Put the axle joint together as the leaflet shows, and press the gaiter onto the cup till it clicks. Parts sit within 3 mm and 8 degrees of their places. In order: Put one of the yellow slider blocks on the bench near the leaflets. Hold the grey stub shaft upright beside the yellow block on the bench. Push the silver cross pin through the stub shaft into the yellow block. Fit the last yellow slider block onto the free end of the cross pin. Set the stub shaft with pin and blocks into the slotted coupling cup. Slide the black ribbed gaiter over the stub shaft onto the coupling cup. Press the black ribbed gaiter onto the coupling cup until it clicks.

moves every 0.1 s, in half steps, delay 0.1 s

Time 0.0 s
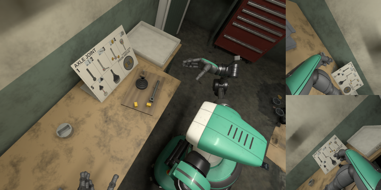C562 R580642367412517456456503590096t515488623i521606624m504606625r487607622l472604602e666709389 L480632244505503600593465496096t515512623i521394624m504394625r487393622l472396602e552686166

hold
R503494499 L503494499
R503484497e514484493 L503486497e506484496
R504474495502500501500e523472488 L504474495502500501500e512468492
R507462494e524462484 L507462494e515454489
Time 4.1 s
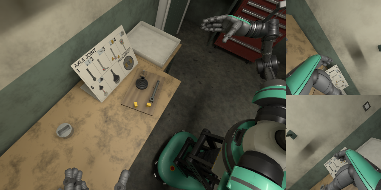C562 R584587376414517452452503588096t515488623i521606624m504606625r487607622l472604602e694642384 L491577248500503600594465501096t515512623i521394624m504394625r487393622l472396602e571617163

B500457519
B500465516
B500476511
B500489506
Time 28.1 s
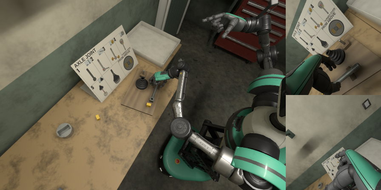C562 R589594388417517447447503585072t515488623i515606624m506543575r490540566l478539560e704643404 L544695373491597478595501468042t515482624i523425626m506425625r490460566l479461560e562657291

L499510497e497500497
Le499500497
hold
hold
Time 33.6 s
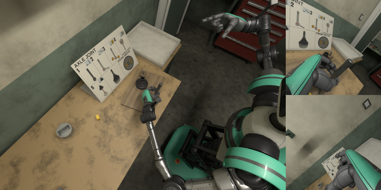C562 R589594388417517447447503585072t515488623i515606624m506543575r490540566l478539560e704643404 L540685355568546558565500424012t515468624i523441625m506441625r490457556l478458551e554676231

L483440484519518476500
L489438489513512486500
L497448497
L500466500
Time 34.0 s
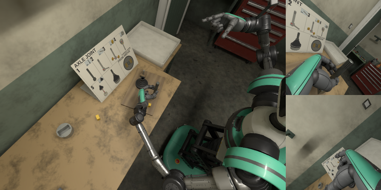C562 R589594388417517447447503585072t515488623i515606624m506543575r490540566l478539560e704643404 L536675352580526553555501417012t515468624i523441625m506441625r490457556l478458551e555678236

hold
hold
hold
B501501500
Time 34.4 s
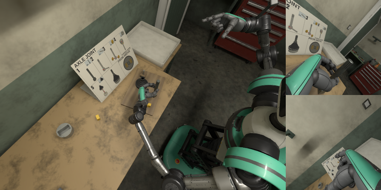C562 R589594388417517447447503585072t515488623i515606624m506543575r490540566l478539560e704643404 L536670352581526553554501416012t515468624i523441625m506441625r490457556l478458551e554677236

B504507499
B509516497
L495500496501500498500 B515525496
B520534495
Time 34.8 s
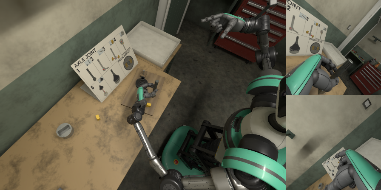C562 R586594387417517448447503585072t515488623i515606624m506543575r490540566l478539560e701643402 L533669351581526552554501416012t515468624i523441625m506441625r490457556l478458551e551677235

B524541493
B527547492
B530552491
B532556491
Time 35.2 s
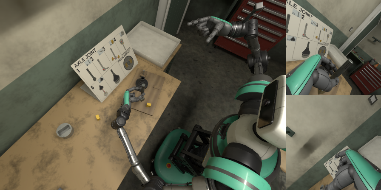C562 R568594378416517449449503586072t515488623i515606624m506543575r490540566l478539560e685643393 L514670344583525551552501415012t515468624i523441625m506441625r490457556l478458551e532677228

B534557490
B534557491
B533556491
B532554491
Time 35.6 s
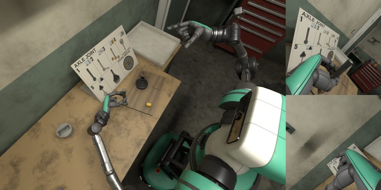C562 R544594368414517452451503587072t515488623i515606624m506543575r490540566l478539560e663643379 L489670335584525548550501413012t515468624i523441625m506441625r490457556l478458551e505677219

B529550491
B525544493
B521537494
B517529495
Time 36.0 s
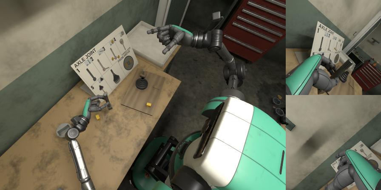C562 R523594360413518454454503589072t515488623i515606624m506543575r490540566l478539560e642643368 L468670328585525546547501412012t515468624i523441625m506441625r490457556l478458551e480677212

B512521496
B507512498
hold
hold
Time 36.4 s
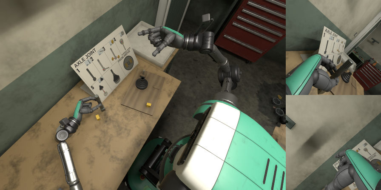C562 R516594357413518455454503589072t515488623i515606624m506543575r490540566l478539560e633643363 L460670326586525545546501411012t515468624i523441625m506441625r490457556l478458551e469677209

hold
hold
hold
hold
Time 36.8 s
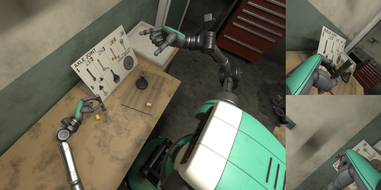C562 R517594357413517455454503589072t515488623i515606624m506543575r490540566l478539560e633643363 L462670326586525545546501411012t515468624i523441625m506441625r490457556l478458551e469677209

hold
hold
hold
R499498497497498501500
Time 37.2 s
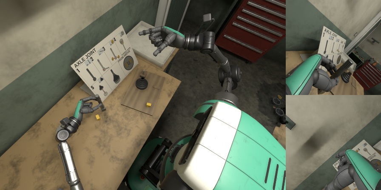C562 R517594357413517455454503589072t515488623i515606624m506543575r490540566l478539560e633643363 L461670326586525545547501411012t515468624i523441625m506441625r490457556l478458551e469677209

R495496491492496503500
R494492484485490509500e496504500
R491488476477486514500e497508501
R488482473466480518500e495508502 Lt503479493i499510497m500510496
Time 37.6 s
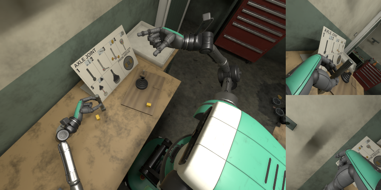C562 R516592355414509449450508586072t515488623i515606624m506543575r490540566l478539560e633644363 L461670326586525545547501411012t515468624i523441625m506441625r490457556l478458551e469677209

R487474470456476520500e489512504
R488468471446474525500e488514503
R492462477438470528500e490516502
R497456488428468530500e488518503
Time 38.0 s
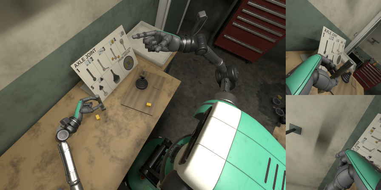C562 R513585348426475437432526569072t515488623i515606624m506543575r490540566l478539560e631646364 L461670326586525545547501411012t515469624i524441625m506441626r490457556l478458551e469677209

R500452504417468532500e486520503
R502454525408468532500e483522504
R503460549401468534500e483522504
R503476573394470535500
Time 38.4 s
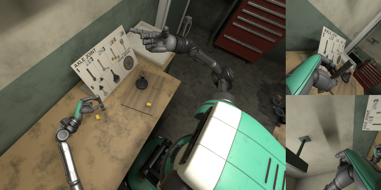C562 R514573352453423456412538528072t515488623i515606624m506543575r490540566l478539560e628650365 L461670326586525545547501411012t515469624i524441625m506441626r490457556l478458551e469677209

R502496597388474533500
R499524615384476531500
R495554624383482530500e478526499 Lt504479492i498509496m499510495
R490588626381488529500e480520500
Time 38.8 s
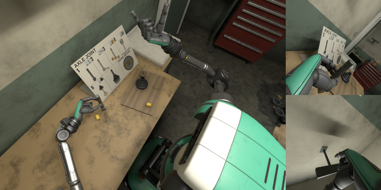C562 R515575377478406527403518483072t515488623i515606624m506543575r490540566l478539560e624655365 L461670326586525545547501411012t515469624i524441625m506441626r490457556l478458551e469677209

R486620618382496526500e480518500
R486650603385502520500e480520500
R491668583388510517500e480520500
R497680558396516514500e479520498
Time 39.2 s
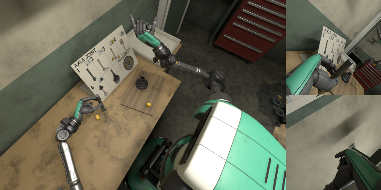C562 R513600402490449585403484479072t515488623i515606624m506543575r490540566l478539560e619659365 L461670326586525545547501411012t515468624i523441625m506441625r490457556l478458551e469677209

R504680530405520509500e481518498
R509676508411524503500e480514500
R515660491418524498500e480512500
R517632477428524495500e478506501
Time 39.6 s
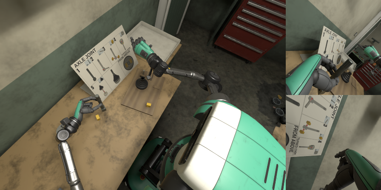C562 R515647410508526596405473515072t515488623i515606624m506543575r490540566l478539560e616663365 L461670326586525545547501411012t515468624i523441625m506441625r490457556l478458551e469677209

R519610467439522491500e480504502
R518584464449518491500e481502503
R517566466458514491500e486502503
R514548471469512491500e488502502
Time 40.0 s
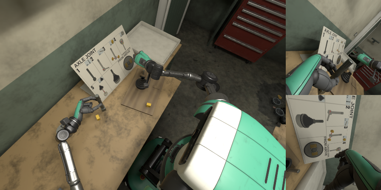C562 R519671402523562575408489538072t515488623i515606624m506543575r490540566l478539560e612664365 L461670326586525545547501411012t515468624i523441625m506441625r490457556l478458551e469677209

R511532479479510493500e491500501
R508518486487506494500
R505506493
hold
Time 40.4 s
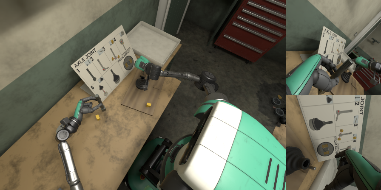C562 R522678398531571564410499544072t515488623i515606624m506543575r490540566l478539560e610664365 L461670326586525545547501411012t515468624i523441625m506441625r490457556l478458551e469677209

R500498500
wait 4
R501498498
hold
hold
R503522503t500502500i500499500 L501520492501500503500
R503546508t500507502i500493502 L502544486500502504500
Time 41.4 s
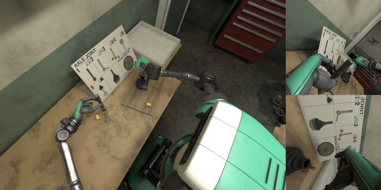C562 R522678398531571564410499544072t515488623i515606624m506543575r490540566l478539560e610664365 L461670326586525545547501411012t515468624i523441625m506441625r490457556l478458551e469677209

R502554510t500512501i500488501 L502558486500502504500
R503546508t500515501i500485501 L503558488500500504500
R503528503i500488500 L501554492500500504500
Rt500510500i500488500 L502542496
